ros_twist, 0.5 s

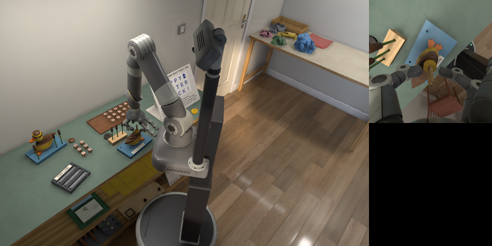R 336 -226 943, -3 -1 -100, -100 0 3, 33, tips 0 -30 158, 30 123 158, 0 27 160, -30 122 160. Base. Camera -22 1038 2202, 4 -74 -67, -99 -12 8

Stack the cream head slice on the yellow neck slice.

twist: {linear: {x: 0.001, y: -0.002, z: 0.065}, angular: {x: 0.01, y: -0.03, z: 0.00}}
gripper: {position: 0.034}
thumb: {thumb_x: 0.000, thumb_y: 0.000, thumb_z: 0.000}
index: {index_x: 0.000, index_y: 0.000, index_z: 0.000}
middle: {middle_x: 0.000, middle_y: 0.000, middle_z: 0.000}
ring: {ring_x: 0.000, ring_y: -0.003, ring_z: 0.001}
cmd_vel: {linear: {x: 0.000, y: 0.000}, angular: {z: 0.000}}
